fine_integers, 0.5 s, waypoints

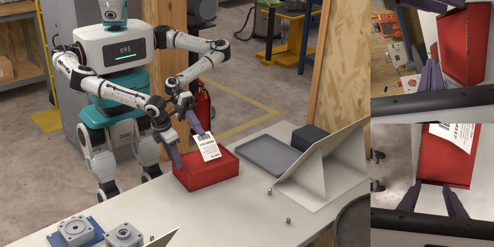R 615 -49 908, 2 26 -96, 100 -9 0, 54. L 606 76 983, 91 -7 -42, -42 3 -91, 0. Base. Camera 1757 -737 1812, -73 47 -49, 55 84 -2
61494,-4934,90804,-21719,-19923,-2907,5438,60553,7584,98342,-14680,15870,-10151,0,0,0,0

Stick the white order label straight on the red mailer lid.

61425,-4987,90114,-21763,-19945,-2787,5454,60300,4703,98276,-14672,16043,-10209,50,-1,1,0
